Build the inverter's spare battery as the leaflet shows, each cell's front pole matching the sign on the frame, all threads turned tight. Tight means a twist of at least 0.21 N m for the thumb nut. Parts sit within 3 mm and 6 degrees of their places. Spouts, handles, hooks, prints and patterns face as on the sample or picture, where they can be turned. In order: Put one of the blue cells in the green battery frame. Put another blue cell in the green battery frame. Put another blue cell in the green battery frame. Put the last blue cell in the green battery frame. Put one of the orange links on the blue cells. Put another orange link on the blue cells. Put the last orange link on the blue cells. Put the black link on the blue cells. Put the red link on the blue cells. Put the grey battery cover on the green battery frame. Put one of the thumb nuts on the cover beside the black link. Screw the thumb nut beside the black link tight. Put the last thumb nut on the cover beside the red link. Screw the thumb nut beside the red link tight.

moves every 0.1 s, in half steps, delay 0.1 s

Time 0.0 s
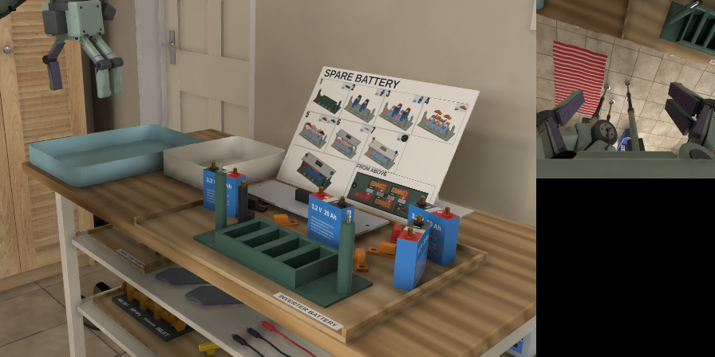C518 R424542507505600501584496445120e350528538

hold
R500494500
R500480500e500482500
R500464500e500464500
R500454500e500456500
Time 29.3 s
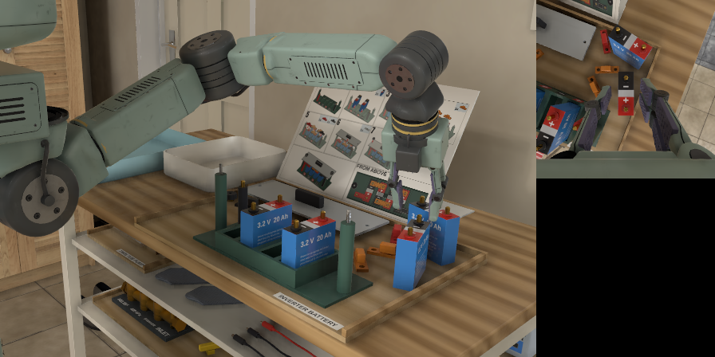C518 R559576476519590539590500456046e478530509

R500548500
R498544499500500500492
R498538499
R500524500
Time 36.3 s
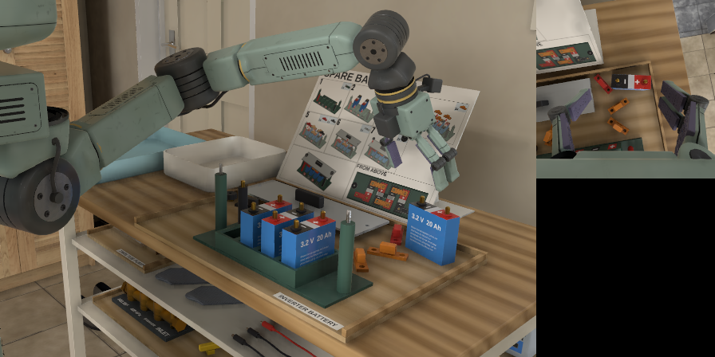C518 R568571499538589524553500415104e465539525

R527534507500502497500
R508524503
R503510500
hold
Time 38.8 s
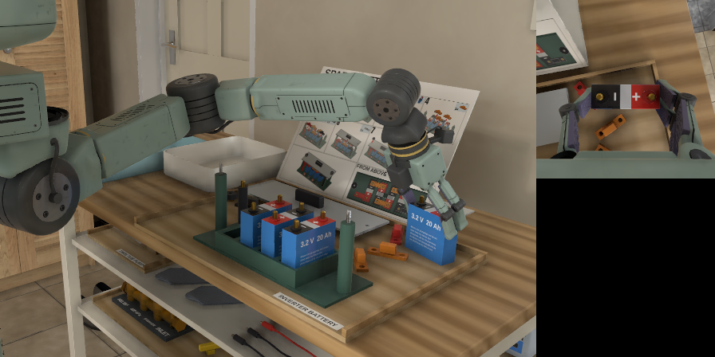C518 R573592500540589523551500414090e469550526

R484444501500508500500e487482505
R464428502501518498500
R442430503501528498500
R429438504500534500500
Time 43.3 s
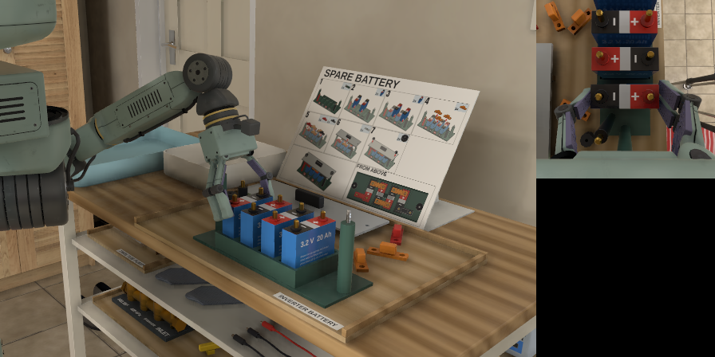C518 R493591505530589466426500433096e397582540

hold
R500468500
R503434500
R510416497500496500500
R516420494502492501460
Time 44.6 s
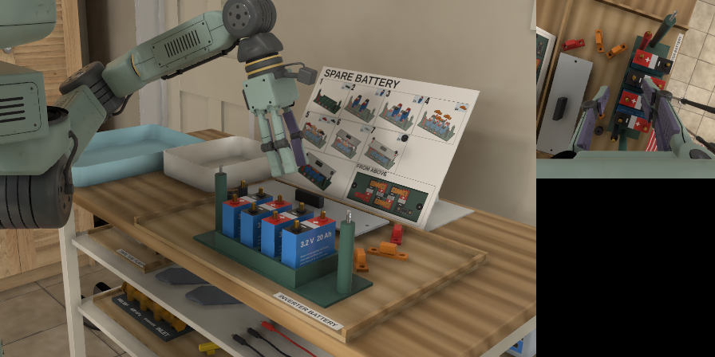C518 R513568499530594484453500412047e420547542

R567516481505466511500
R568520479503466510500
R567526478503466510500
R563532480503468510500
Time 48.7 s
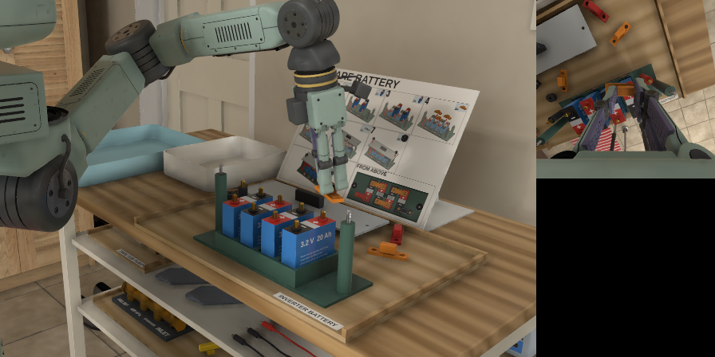C518 R524569483517598507536500407027e443528531

R444490475499464502500
R452504478499468502500
R461518483499474502500
R475532490499484502500
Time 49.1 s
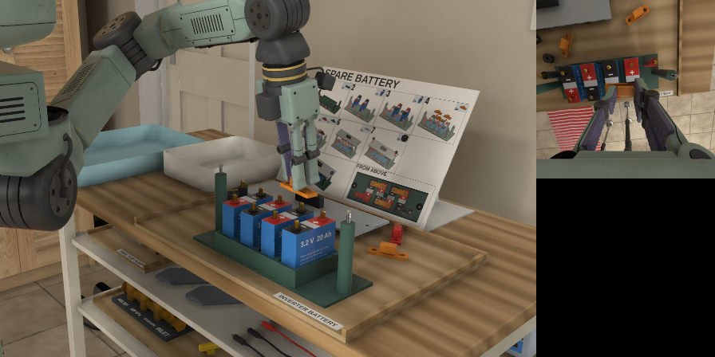C518 R511566478514598511560500420027e438525531

R489538495500492500500e506526512
R497528498e517538514
R500512500e515530510
R500502500
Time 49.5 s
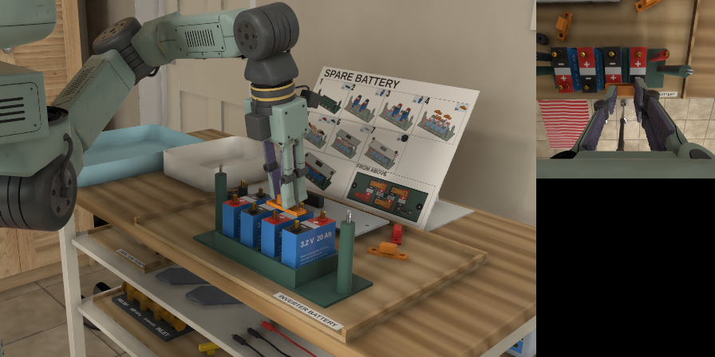C518 R508573476513598512566500425027e438529533

hold
hold
hold
R500506500499500502500
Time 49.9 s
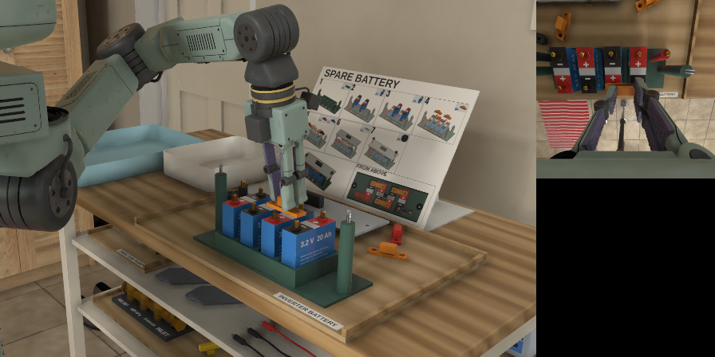C518 R508573476513598512566500425027e439530533

R500512500
R500518500
R500520500
R500520500
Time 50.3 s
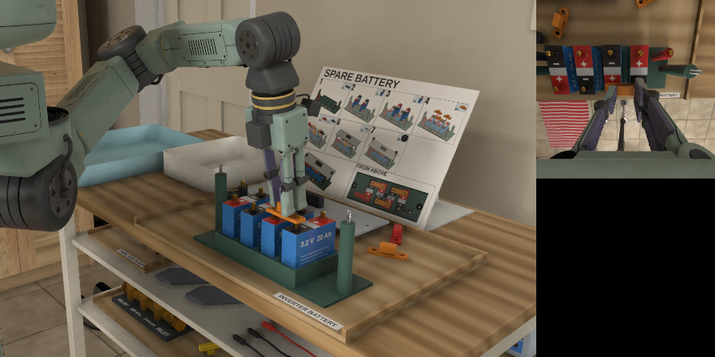C518 R508576476513599511566500425027e439531534

R500526500
R500530500
R500528500
R500522500
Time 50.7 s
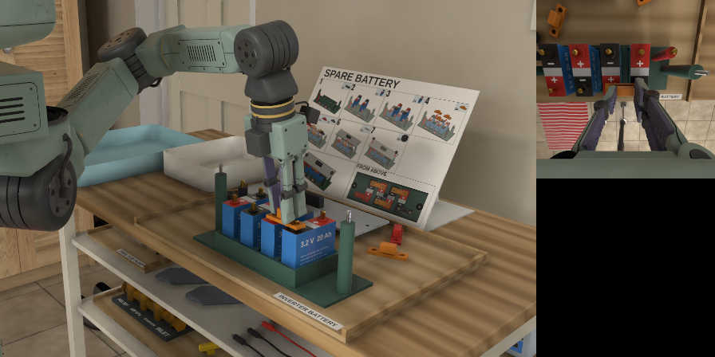C518 R508579476513598512566500425027e439532534

hold
hold
R500510500
R500502500
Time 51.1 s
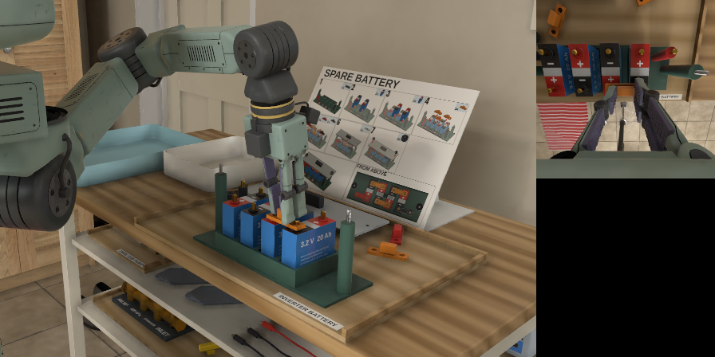C518 R508579476513598512566500425027e439532534

R500500500
R500500500500502500510
R500500500500502500507
hold
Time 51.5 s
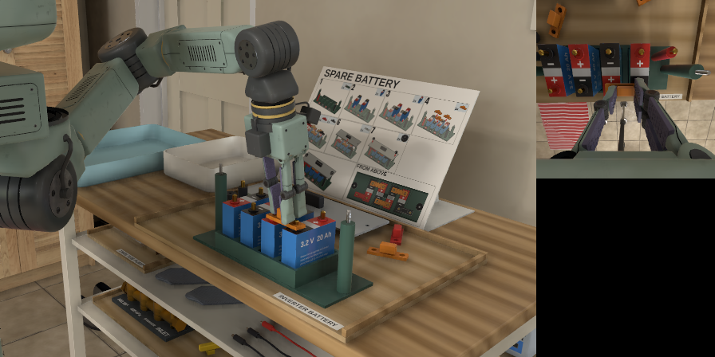C518 R508579476513599511566500425031e439532534

hold
hold
hold
R502478501500498500500
R509458504501496498506
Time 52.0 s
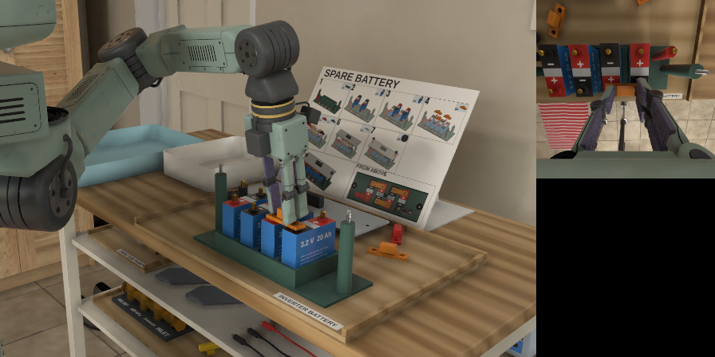C518 R508579476513599511566500425034e439532534

R531462515503492495500
R556482525507486493500e525486486
R580502536511480491500e539490483
R593516541512474489500
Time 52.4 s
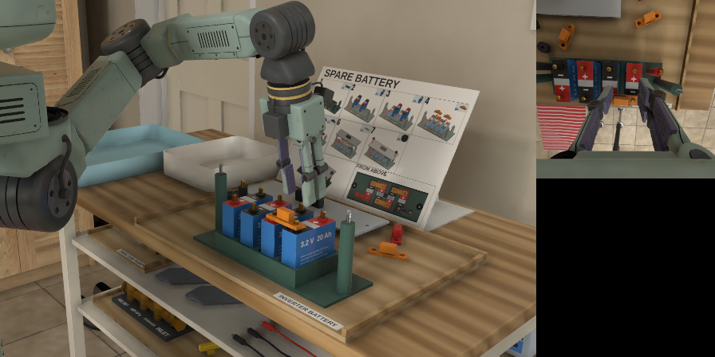C518 R517572480515598516572500430040e441528532

R597524543514474488500e556510483
R594530544514474488500e562530487
R594538544515474489500e564528481
R589544540514476490500
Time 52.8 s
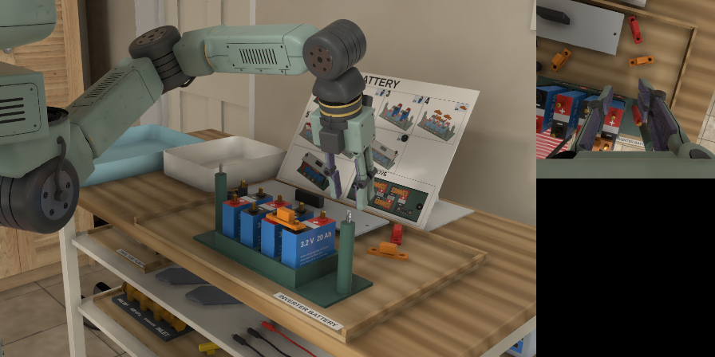C518 R538578489518594528584500446040e454530528

R578554535513480492500
R563562529512484494500
R539558517506490495500
R517546507503496495500
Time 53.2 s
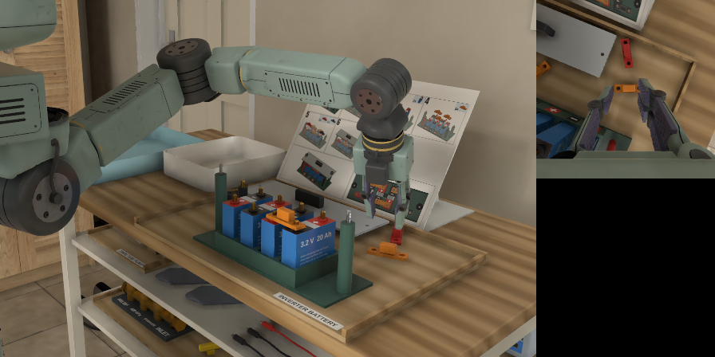C518 R553590496517590539591501459040e466535522

R503528502
R500512500
hold
hold
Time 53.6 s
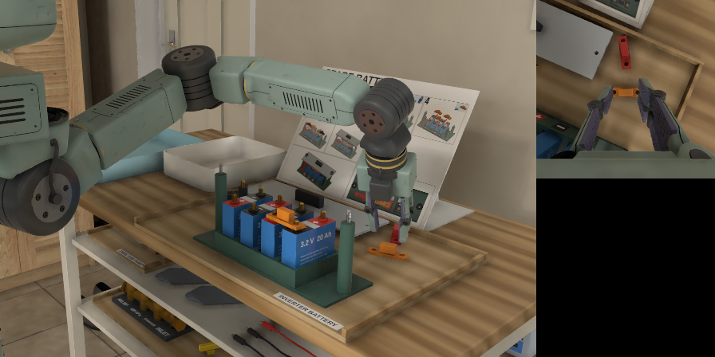C518 R554594497518590540591500460040e468538522

R500520497
R500540497500500500494
R500542500
R500528500
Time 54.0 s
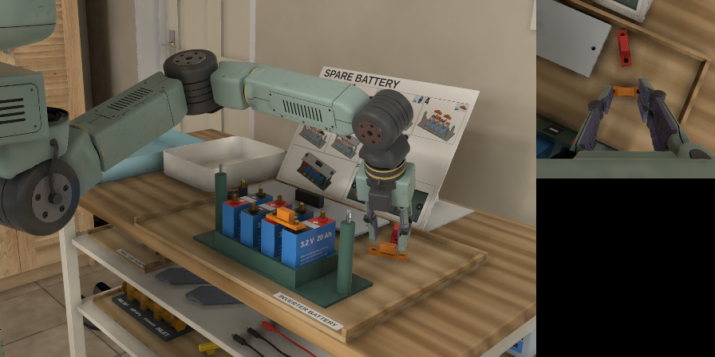C518 R554600497518590540591500459038e468539523

R500514500
R500504500
hold
R500500500500500500481
R500500500
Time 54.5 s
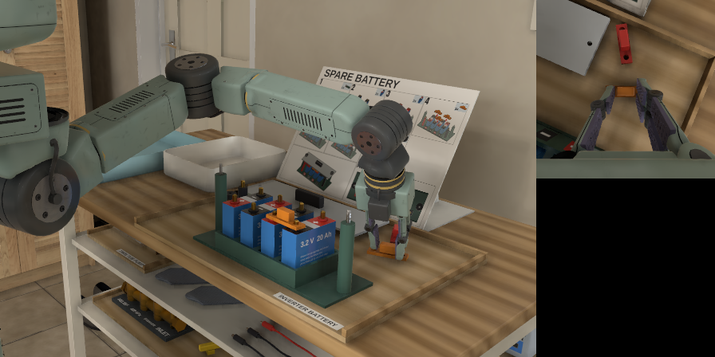C518 R554602497518590540591500459034e469541523

hold
hold
hold
hold
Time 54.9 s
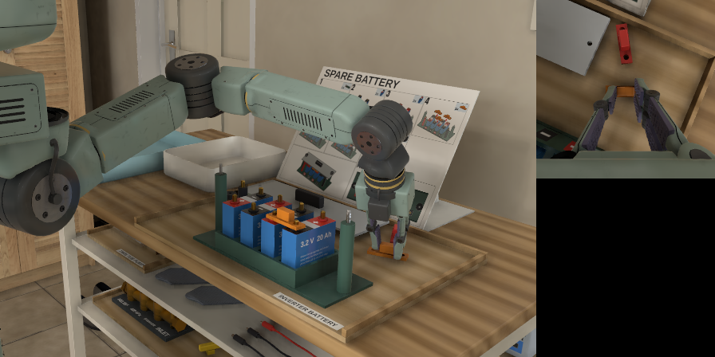C518 R554602497518590540591500459028e469541523

hold
hold
R496468499500502500500
R486438500500504500500
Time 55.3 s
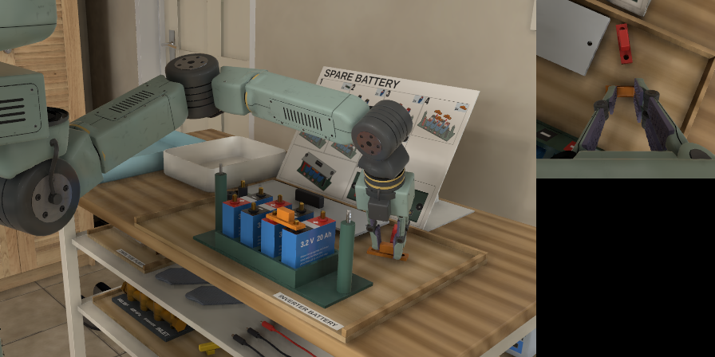C518 R554602497518590540591500459027e469541523

R464424499499508502500
R445426498499514502500
R429432497500518500500
R417436496500520500500
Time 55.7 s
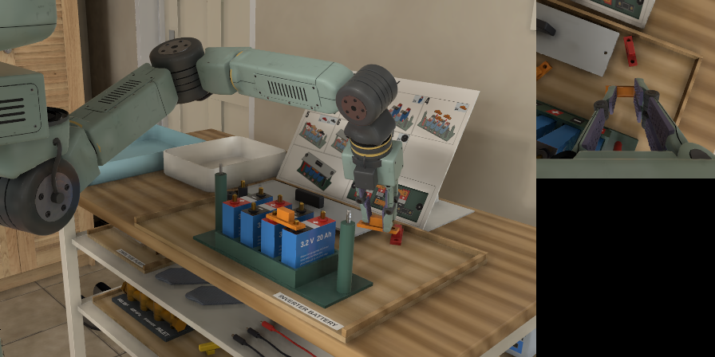C518 R547588496521590539589500454027e461534525

R415446496499522502500e421486530
R412450497500522503500
R409456497500522503500
R412462497499522502500
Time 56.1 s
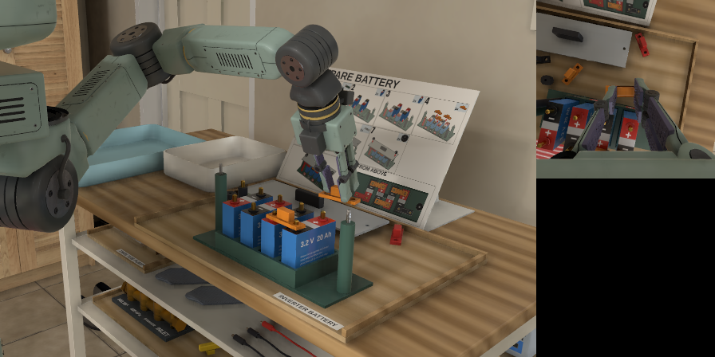C518 R528575495527590535580499440027e443529532

R423478498499520502500
R441496498500514503500
R465514498500508503500
R484524499
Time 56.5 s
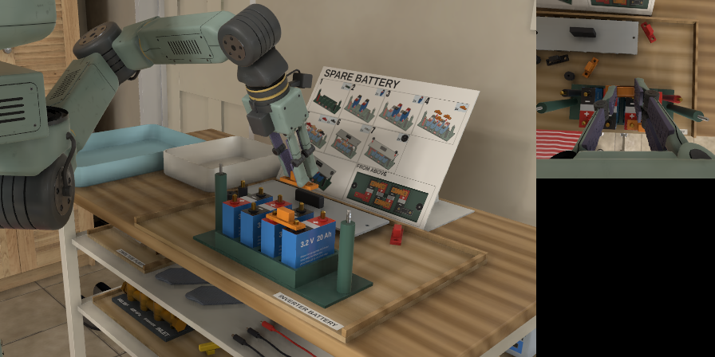C518 R512570495532590531570500429027e427530536

R497520500
R500510500
hold
hold
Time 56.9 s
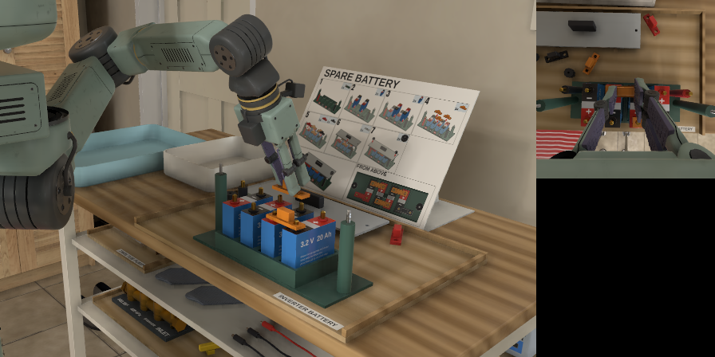C518 R510574495531590531569501428027e425532537

hold
R500508500500502497500
R500514500
R500518500501502498500
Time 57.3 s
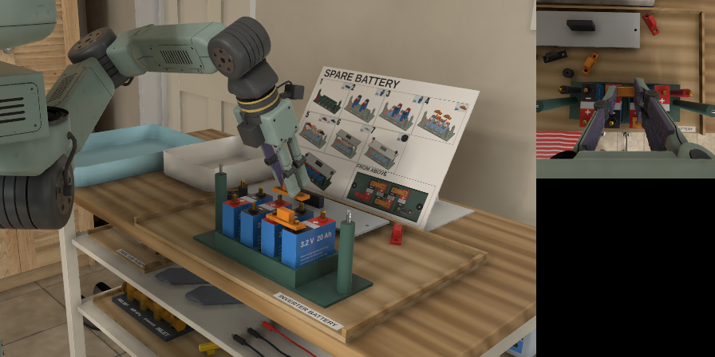C518 R510575495533590530569499427027e425533537

R500520500
R500522500
R500524500
R500528500
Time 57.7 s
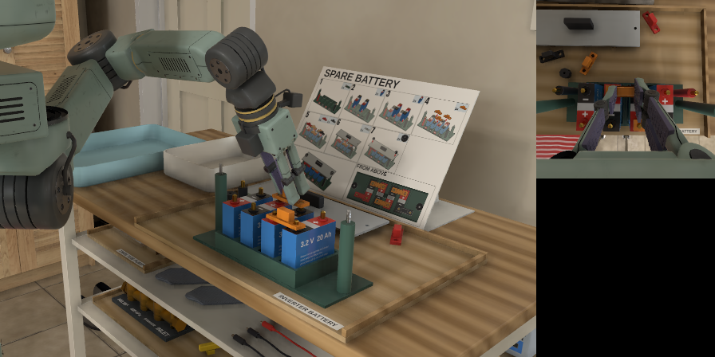C518 R510578495534589531568500427027e424534537

R500528500
hold
hold
R500512500e505512503
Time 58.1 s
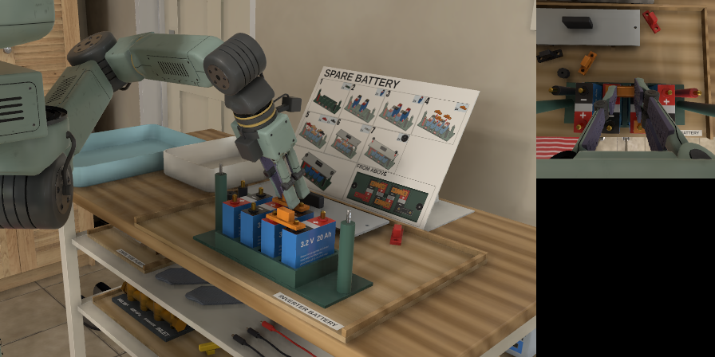C518 R510579495534588532568500427027e424535538

R500502500
R500500500
R500500500499500502510
R500500500500500500507
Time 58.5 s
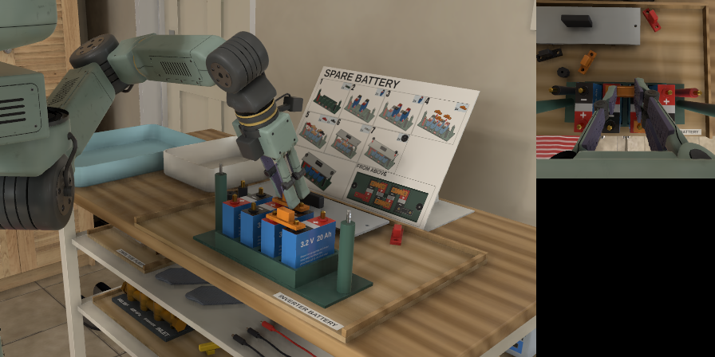C518 R510579495533589531568500427027e425536538

hold
hold
hold
hold
R500472503
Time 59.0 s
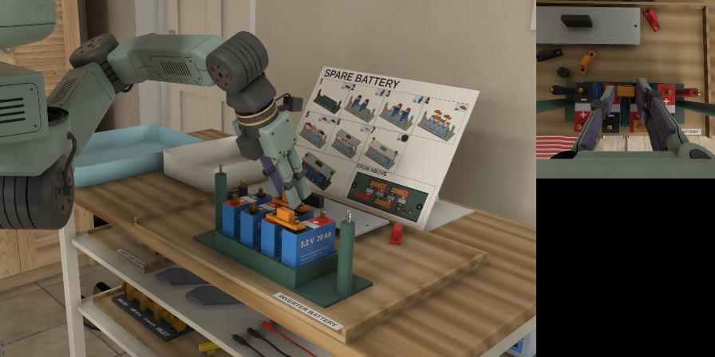C518 R510579495533589531568500427034e425536538

R499448504499496502500
R498450513499488502500
R500470524500480500506
R500488534500470500500
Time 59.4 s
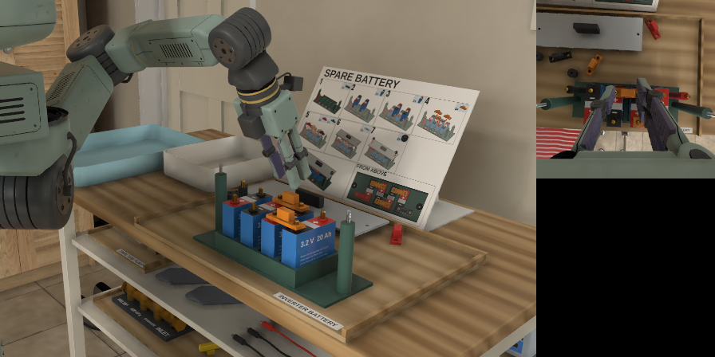C518 R510570497531590532572500431034e424532537

R500500539499464502500
R499508540499462502500
R497514539500462500500
R499516540500464500500
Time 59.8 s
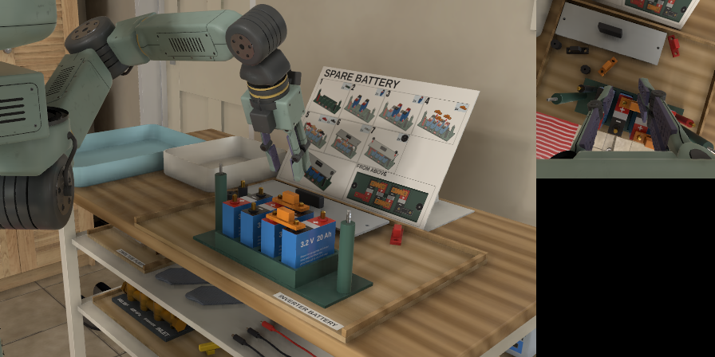C518 R509571506519590539590500456040e425527534

R499518540500464500500
R497522542500462500500
R496524541499462502500e508506503
R499526540497464500500
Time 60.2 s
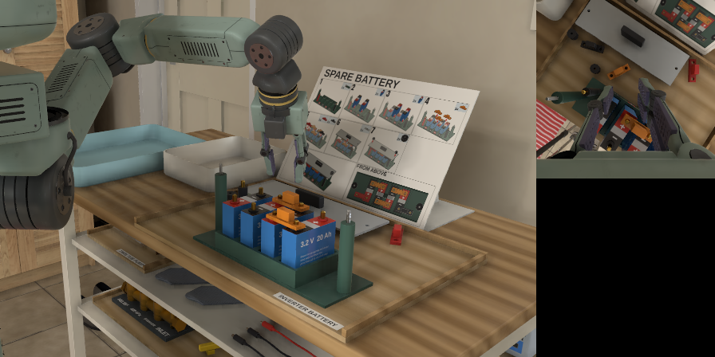C518 R509575514509590542598500479040e425526534

R499530540498464499500
R497534539500464500500
R498538538500464500500
R500544534500468500500
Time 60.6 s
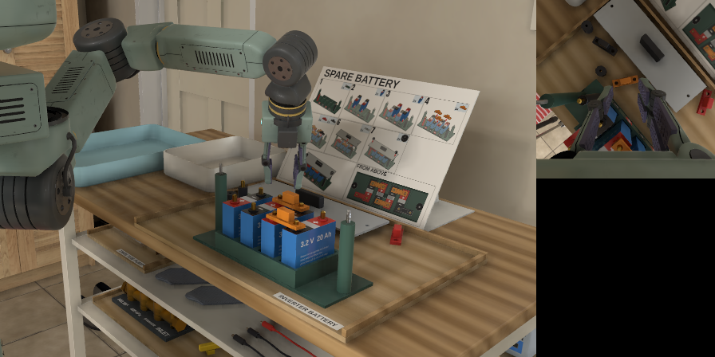C518 R509582523497591541600500507040e427528535

R499548529500474500500
R497548518498484499500
R500542507498494499500
R500526503500498500500
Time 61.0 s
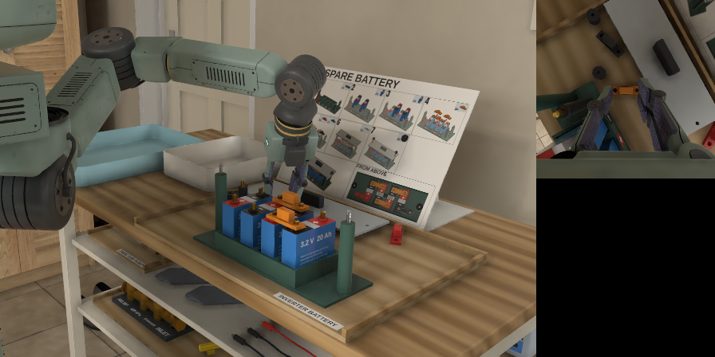C518 R508592528490591539597500524040e430532536

R500512500
hold
hold
hold
R501518498
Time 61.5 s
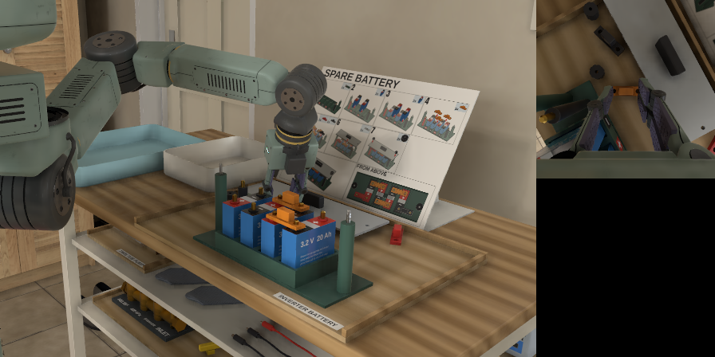C518 R508595528490591540597500524040e430534537

R501536498501500498494
R500536500
R500524500
R498514499
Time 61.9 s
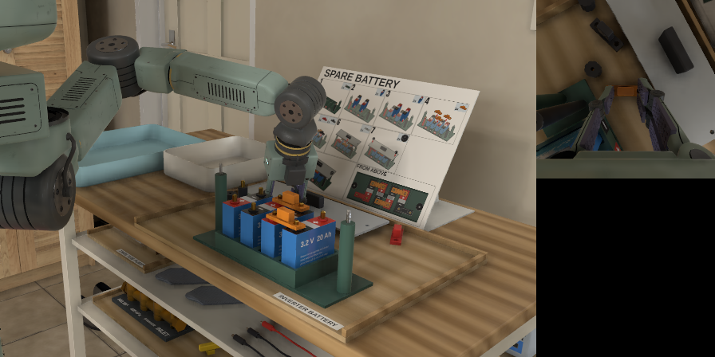C518 R509600528491591540597499524035e431536537

hold
R500500500
R500498500500500500481
hold
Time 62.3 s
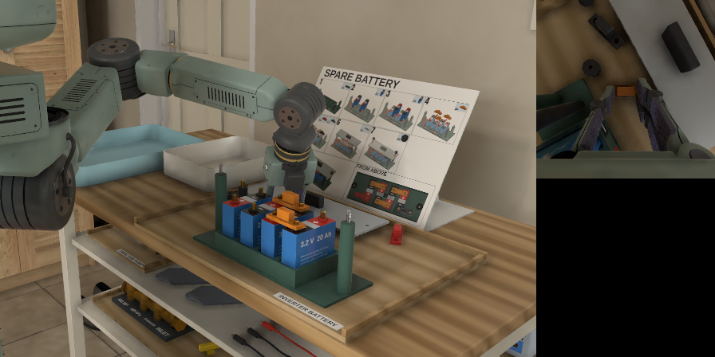C518 R508602528491591540597499524034e431537538

hold
hold
hold
hold
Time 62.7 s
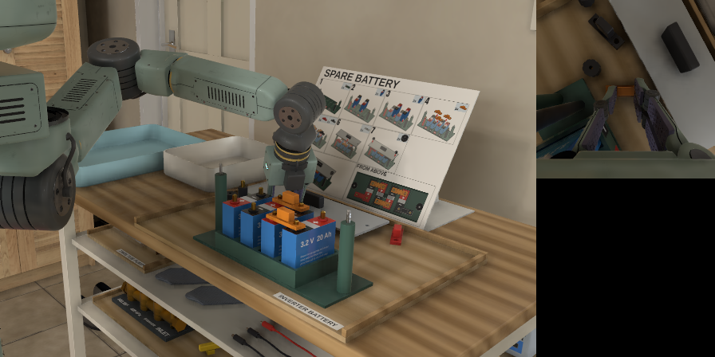C518 R508602528491591540597499524028e431537538

hold
hold
R500464500
R498426496500504500500
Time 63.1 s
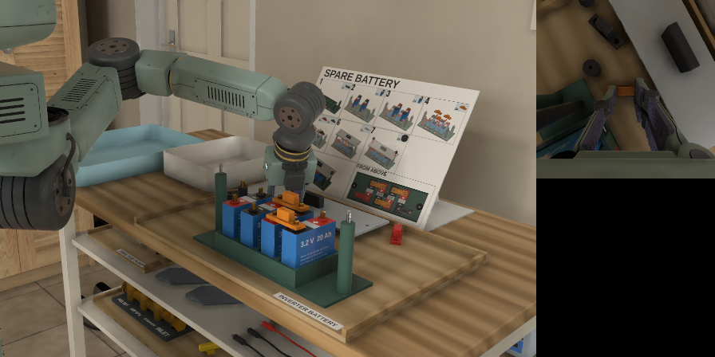C518 R508602528491591540597499524027e431537538

R492406487500512500500e481464489
R487408476500522500500
R485422470499528502500
R481438465499532502500
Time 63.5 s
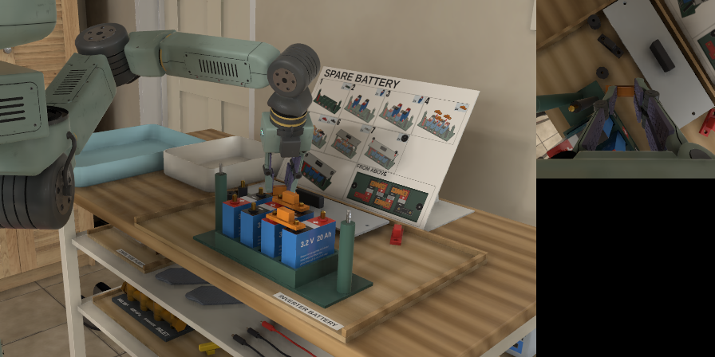C518 R507584525495591541599499515027e427529535

R479452461502536501500
R477462460502538501500
R478470458499538502500
R480476459499536502500
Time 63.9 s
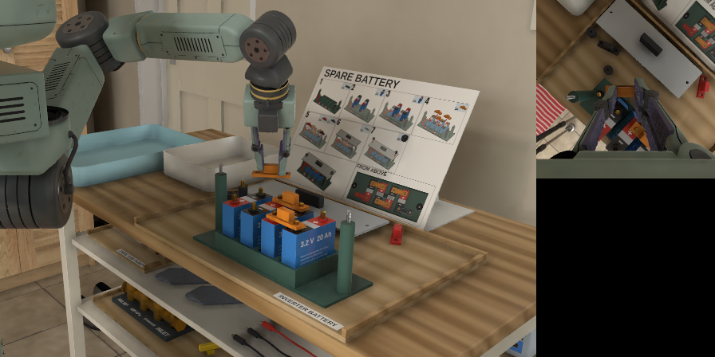C518 R502572517506591541599499488027e420525534

R478482458499538502500
R478484458500538500500e479522510
R477486460500538500500
R478490458499538502500
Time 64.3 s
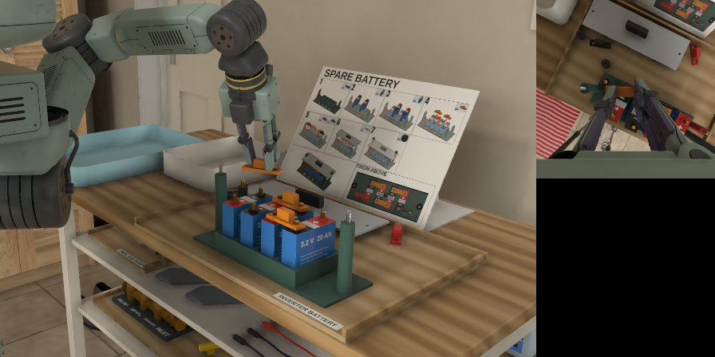C518 R497567507518591538591499458027e413529536

R478494458499538502500
R480500459500536500500
R482508466500532500500
R485518470499528502500
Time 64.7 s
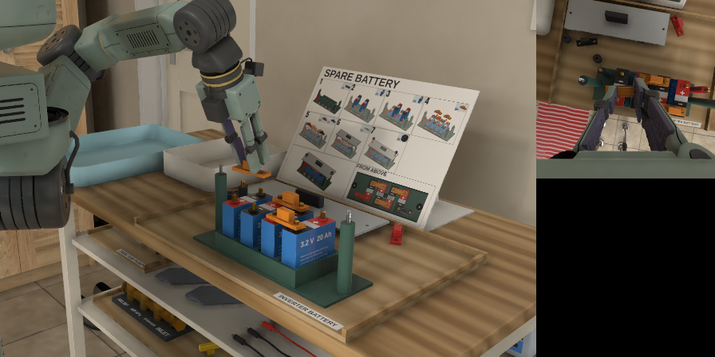C518 R493566499527591532577500436027e411533537

R491530481499518502500
R495538489
R498526496500502500500
R500512500
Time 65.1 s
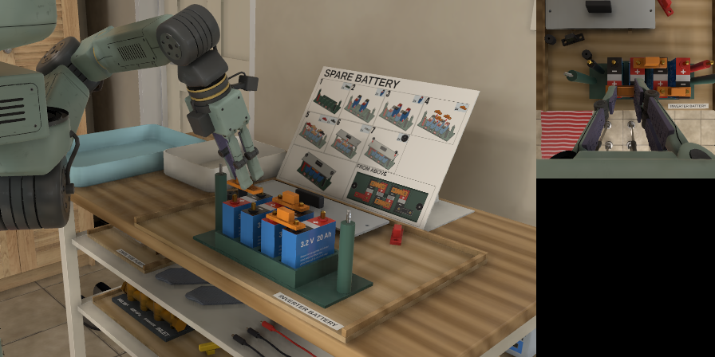C518 R490572494530591528567500426027e410538539

hold
hold
hold
R498506499
R498514499499502502500e488496499
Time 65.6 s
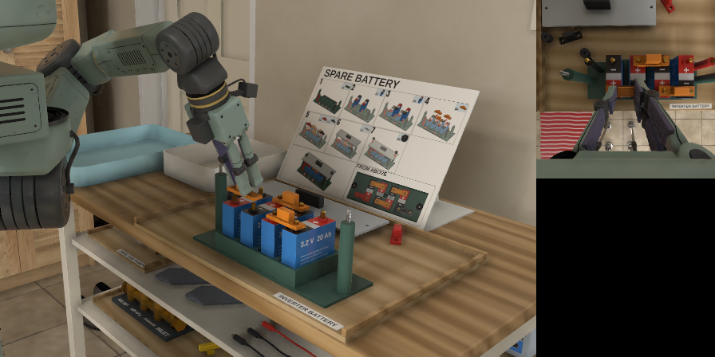C518 R490574494531591528567500426027e409539539

R500518500e481488496
R500518500e483488496
R500522500e488496499
R500528500e499504502
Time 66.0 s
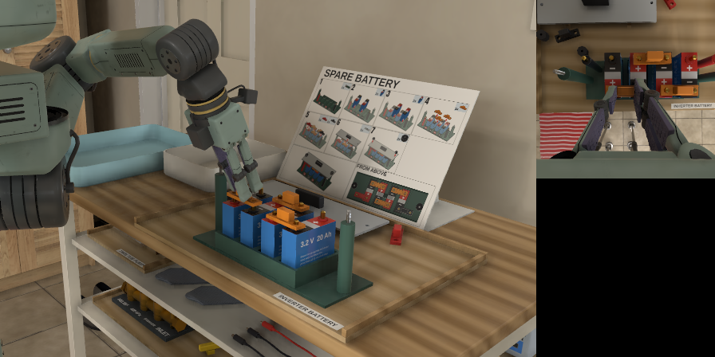C518 R490576494531591527566500425027e407537538

R500528500499500502500
R500526500
R500526500
hold
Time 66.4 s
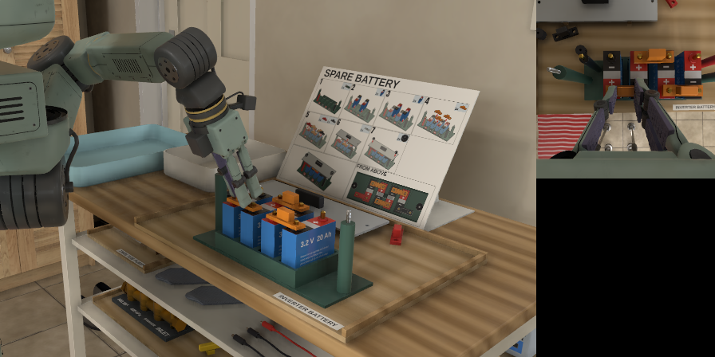C518 R490579494532591528566500425027e406537538

hold
R500512500
R500502500
R500500500
